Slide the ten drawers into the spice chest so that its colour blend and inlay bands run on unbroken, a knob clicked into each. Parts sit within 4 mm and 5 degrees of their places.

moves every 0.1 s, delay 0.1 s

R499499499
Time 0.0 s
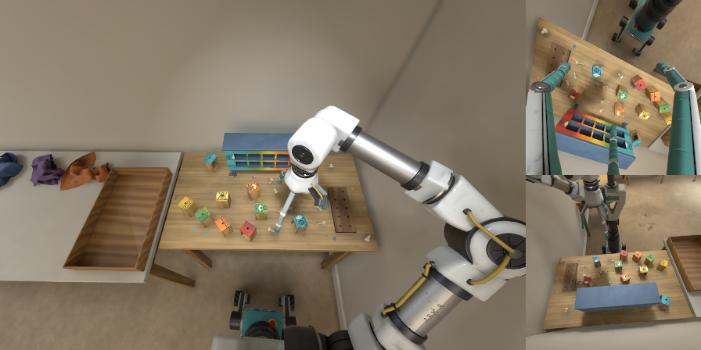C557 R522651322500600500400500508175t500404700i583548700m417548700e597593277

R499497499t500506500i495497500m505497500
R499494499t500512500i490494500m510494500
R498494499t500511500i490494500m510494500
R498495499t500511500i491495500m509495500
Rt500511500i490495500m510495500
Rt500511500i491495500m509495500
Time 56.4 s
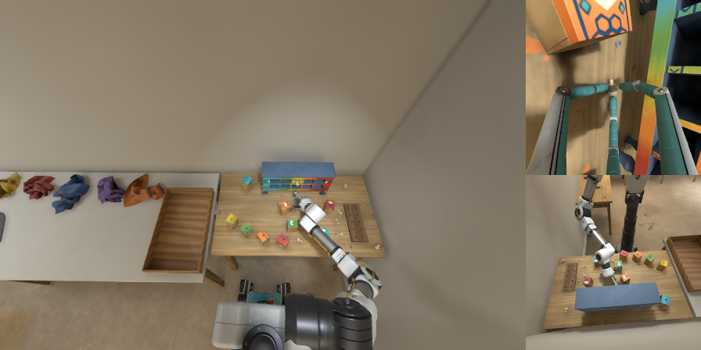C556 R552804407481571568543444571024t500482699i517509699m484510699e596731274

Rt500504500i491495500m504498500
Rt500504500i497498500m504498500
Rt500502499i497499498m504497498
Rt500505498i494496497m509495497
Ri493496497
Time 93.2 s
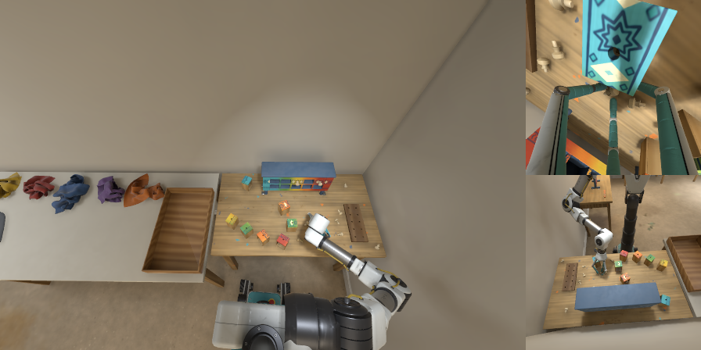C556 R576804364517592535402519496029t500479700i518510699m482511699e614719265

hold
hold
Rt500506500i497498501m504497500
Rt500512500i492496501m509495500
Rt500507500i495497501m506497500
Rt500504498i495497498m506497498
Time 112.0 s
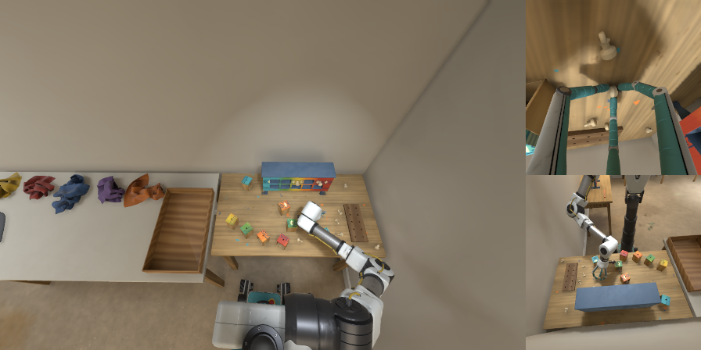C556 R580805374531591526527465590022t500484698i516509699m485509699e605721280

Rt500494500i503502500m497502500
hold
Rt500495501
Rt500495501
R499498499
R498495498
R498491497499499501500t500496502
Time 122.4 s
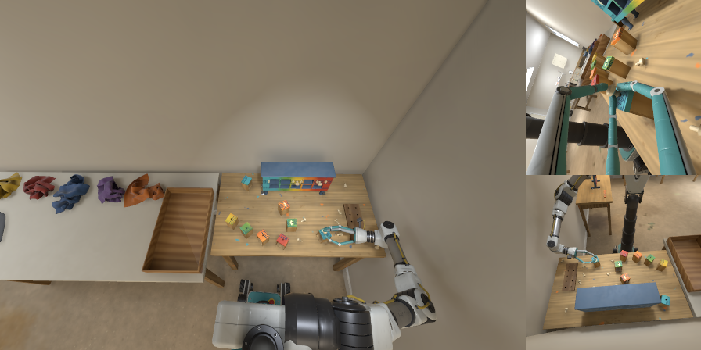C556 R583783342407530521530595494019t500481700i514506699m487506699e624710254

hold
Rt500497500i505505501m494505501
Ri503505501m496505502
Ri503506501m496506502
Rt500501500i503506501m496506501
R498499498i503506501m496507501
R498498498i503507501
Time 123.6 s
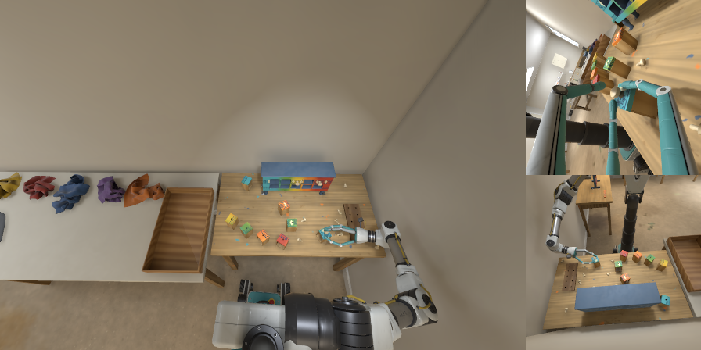C556 R584781342407530521530595494037t500476699i522513700m478513700e625709253

R509486496504498489500m500504501
R506479498506496482500i500500499m501502500
R500474499508494475500i499497499m502497499
R495472500509491469500i499496499m502495499
R491473500509489466500i499497500
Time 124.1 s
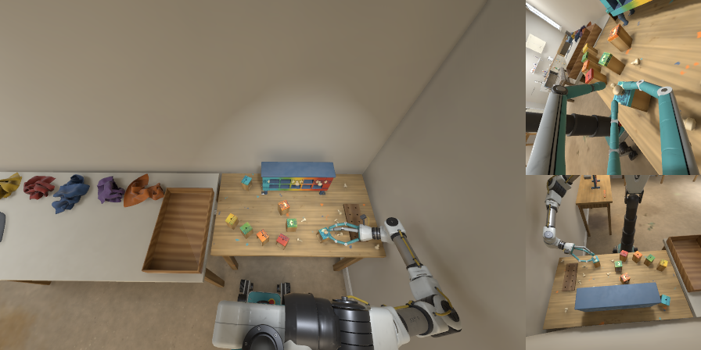C556 R587776341416550519552586503038t500476699i522514699m478515700e631698248

R488476500508487465500
R487480500507485465500
R486486501506483466500
R487492502504482466500
R487497503503482466500
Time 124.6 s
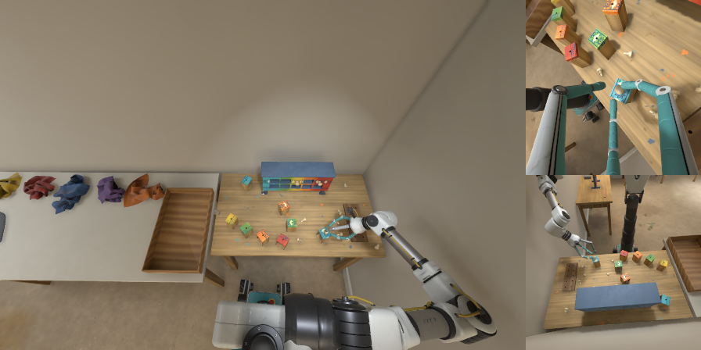C556 R585770341448585511584548526035t500476699i521512699m479512699e639680246

R488502503501481466500
R488505503500482468500
R490507503498484472500
R492507503498487478500
R494505502498491485500
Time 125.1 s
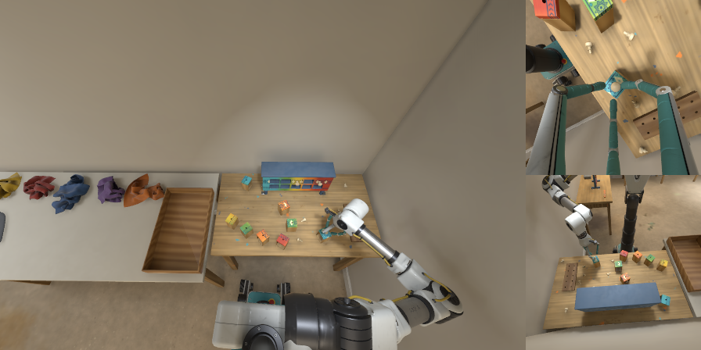C556 R583773341489599502587508549035t500476699i521512699m479512699e633693257

R496503500499494491500
hold
R499499499500499498500
hold
hold
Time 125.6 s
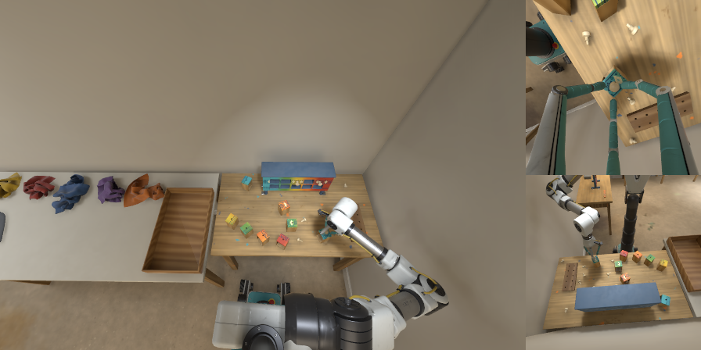C556 R584775341500600500583500555035t500476699i521512699m479512699e630698262

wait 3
R499500499t500505500i495497500m505497500
Rt500511500i490494500m510494500
R499501499t500512500i490494500m510494500
R499501500t500504499i495497499m505497499
R499501500t500517494i479488491m521488491
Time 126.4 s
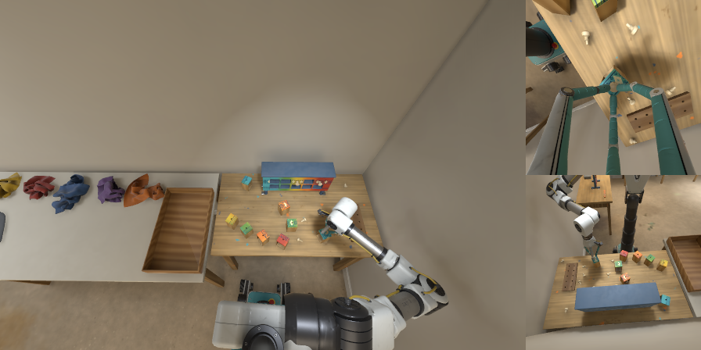C556 R584775341500600500584500555012t500488699i511506699m489506699e629699262

R499501500t500503500i497498500m503498500
R499502500t500511496i486492494m514492494
R499503500t500497502i503502502m497502502
R499505499t500499501i500500501m500500501
R499506499t500501500i498499500m502499500
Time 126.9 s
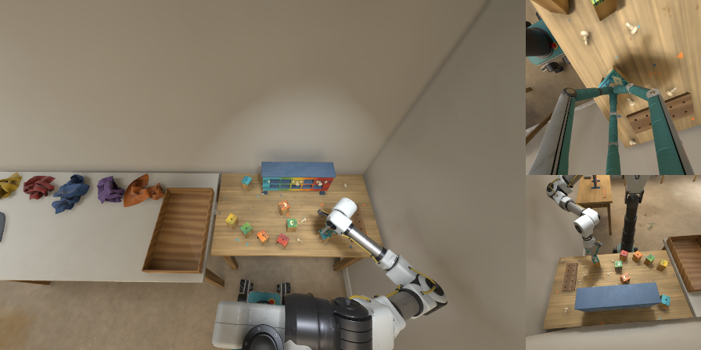C556 R584777342500600500584500555001t500492698i506503698m494503698e629699263

R499507499t500499501i502501501m498501501
R499507499
R499510499i503502501
R499512499i503503502m498503502
R499513498i504504503m497503503
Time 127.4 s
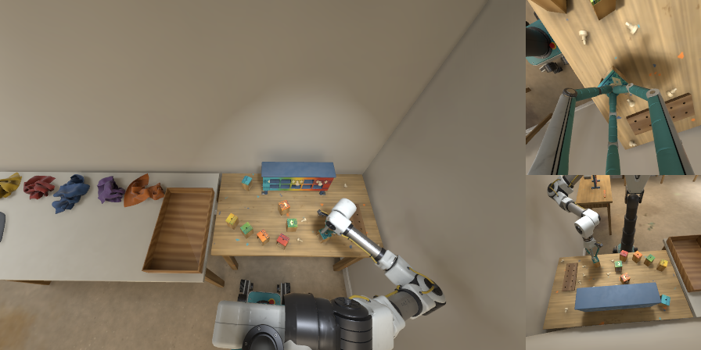C556 R584778343500600501584499555001t500491700i505502697m494502697e629700263

R499513498m497504503
R499514498i506505504m497505504
hold
Ri507506504m497506504
Ri507507505m496506505
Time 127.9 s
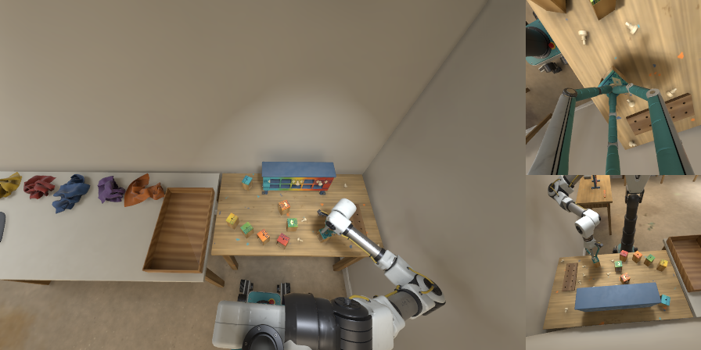C556 R585779344501600502584499555001t500491700i505502697m493502697e630701264

Rt500501499i508507505m496507505
Ri509508505
R499508498t500494499i515511505m489511505
R499497499t500486500i522516505m482515506
R499492499499500499500t500486500i528518504m476518505
R500492499500499498500t500492501i511506500m474517505
R498496497501498496500i496496498m480511503
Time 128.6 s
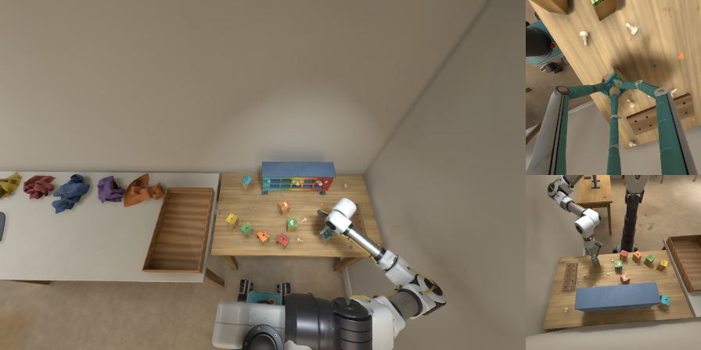C556 R584777343501600501583499555035t500478699i526517702m486512700e630700263

R497499497502498496500i492493498
R496500498502498495500i494495499m497499500
R496500498502498495500m502496499
R496500498502498495500m505495499
R496500498502498495500m507494498
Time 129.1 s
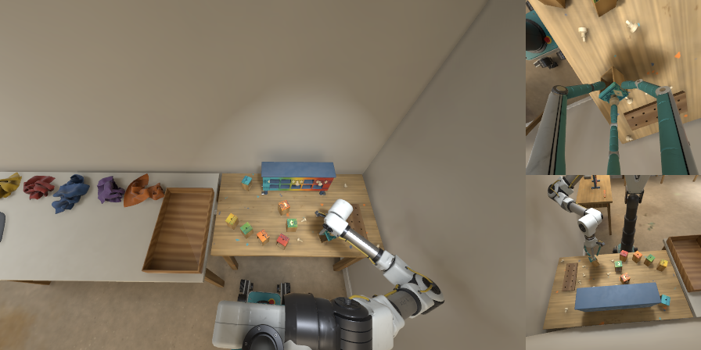C556 R583777342507600503582493557045t500476700i521512700m467520702e628701263

R497503498501498496500m509494498
R498507499501498496500m507495499
R500510500m505497500
R500511499m502499500
R500509499
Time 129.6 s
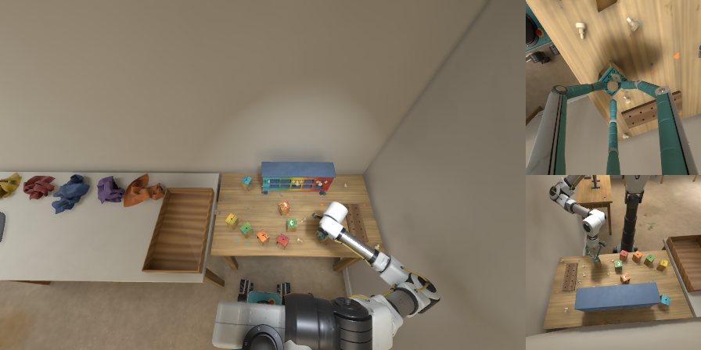C556 R583779342513599505579487559036t500476700i521512700m478512700e626703264

hold
hold
hold
hold
Rt500506500i494497500m506497500
Rt500512500i489494500m511494500
